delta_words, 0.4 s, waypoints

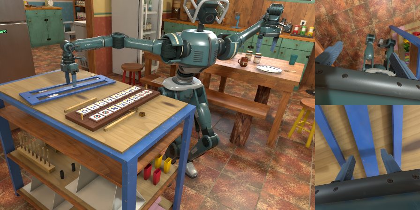R -467 502 1265, 1 100 0, 75 -1 -66, 60. L 627 247 1316, 0 100 0, -89 0 -45, 110. Base. Camera 557, 3 43 90, 100 -7 0

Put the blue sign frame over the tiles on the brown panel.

R down 20 cw 1 tipleft 1 L right 0 B500500500
